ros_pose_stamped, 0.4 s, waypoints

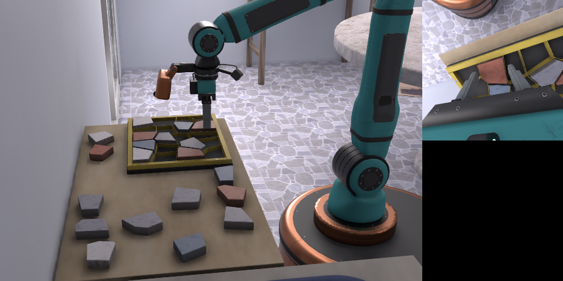R 535 88 849, 0 1 -100, -1 100 1, 66. Camera 548 1505 1423, -2 -91 -41, -100 2 -1
pose: {position: {x: 0.5352, y: 0.0880, z: 0.8488}, orientation: {x: -0.006, y: 1.000, z: 0.003, w: 0.001}}
gripper: {position: 0.0657}

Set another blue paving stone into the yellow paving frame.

pose: {position: {x: 0.5446, y: 0.2294, z: 0.8645}, orientation: {x: -0.063, y: 0.998, z: -0.001, w: 0.001}}
gripper: {position: 0.0617}
